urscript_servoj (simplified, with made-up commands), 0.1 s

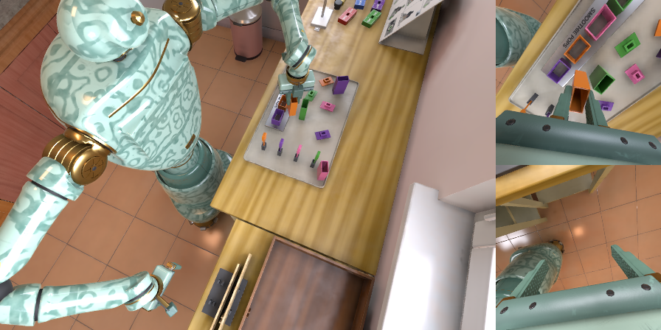R joints 8 94 -37 119 91 -64 51, 309 -450 794, 0 0 -100, 0 -100 0, 110. L joints 89 64 -86 119 116 -105 31, 426 287 915, 0 -1 -100, 84 54 0, 23. Torso joints 291. Base. Camera 575 -253 1696, -22 30 -93, 89 44 -7
right: servoj([0.1477, 1.6444, -0.6536, 2.0838, 1.5806, -1.1244, 0.8882])
right: rq_move(0)
left: servoj([1.5451, 1.1163, -1.5055, 2.0850, 2.0276, -1.8288, 0.5420])
left: rq_move(201)
set_torso([0.291])
set_base([0.000, 0.000, 0.0000])

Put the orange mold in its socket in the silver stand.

left: servoj([1.5261, 1.1831, -1.4824, 2.1374, 2.0343, -1.8359, 0.3641])
left: rq_move(207)
set_base([0.000, 0.000, 0.0001])
